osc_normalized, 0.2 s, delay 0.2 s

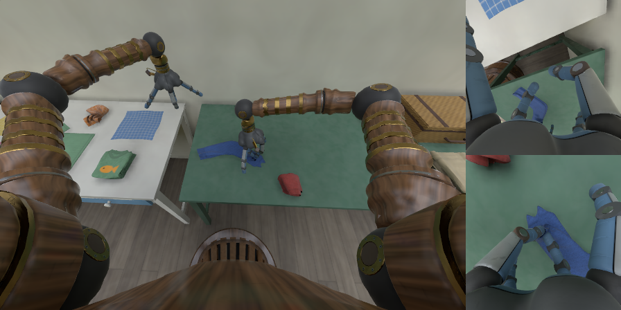R 573 -115 850, -16 -25 -95, 51 81 -30, 0, tips 0 -10 180, 116 0 176, 0 10 180, -116 0 176. L 827 323 989, 0 0 -100, 94 35 0, 36, tips 0 28 179, 146 0 157, 0 -28 179, -146 0 157. Base. Head 0 56. Camera 109 1 1546, 55 0 -83, 1 -100 0

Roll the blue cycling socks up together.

[0.033, 0.053, -0.042, -0.135, 0.084, -0.003, 1.00, 0.000, 0.000, 0.000, 0.000, 0.000, 0.000, 0.000, 0.000, 0.000, 0.000, 0.000, 0.000, 0.000, 0.000, 0.000, 0.000, 0.000, 0.000, 0.63, 0.000, 0.000, 0.000, 0.000, 0.000, 0.000, 0.000, 0.000, 0.000, 0.000, 0.000, 0.000, 0.000, 0.000, 0.000, 0.000, 0.000]
